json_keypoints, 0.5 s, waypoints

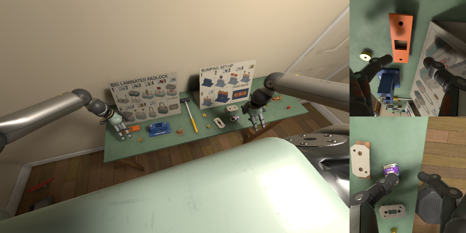R 366 -580 962, 4 -29 -96, -99 -13 -1, 32, tips 0 -26 145, 23 103 129, 0 24 146, -23 103 129. L 550 178 919, -1 -31 -95, 100 -5 0, 50, tips 0 35 145, 23 -101 130, 0 -33 147, -23 -101 130. Base. Head -16 58. Camera 120 -21 1601, 50 -15 -85, -28 -96 0
{"right": {"points": [360.9, -545.8, 1077.2, 391.9, -576.7, 962.5, 340.2, -583.5, 962.2], "thumb": [0.0, -26.1, 144.7], "index": [23.0, 102.7, 128.8], "middle": [0.0, 23.7, 146.2], "ring": [-23.0, 102.7, 128.8]}, "left": {"points": [551.0, 215.9, 1032.9, 584.5, 176.6, 919.0, 514.6, 180.0, 918.8], "thumb": [0.0, 35.1, 144.6], "index": [23.0, -101.3, 130.4], "middle": [0.0, -32.5, 146.7], "ring": [-23.0, -101.3, 130.4]}, "base": [0.0, 0.0, 0.000], "head": [-0.286, 1.021]}

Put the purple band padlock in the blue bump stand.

{"right": {"points": [397.6, -518.2, 1077.8, 432.5, -545.6, 963.3, 381.8, -559.1, 963.0], "thumb": [0.0, -25.8, 144.6], "index": [23.0, 102.8, 128.7], "middle": [0.0, 23.8, 146.1], "ring": [-23.0, 102.8, 128.7]}, "left": {"points": [551.4, 216.0, 1032.8, 584.5, 176.7, 919.0, 515.4, 180.1, 918.8], "thumb": [0.0, 34.4, 144.5], "index": [23.0, -103.3, 129.1], "middle": [0.0, -32.3, 146.3], "ring": [-23.0, -103.3, 129.1]}, "base": [0.0, 0.1, 0.000], "head": [-0.284, 1.019]}
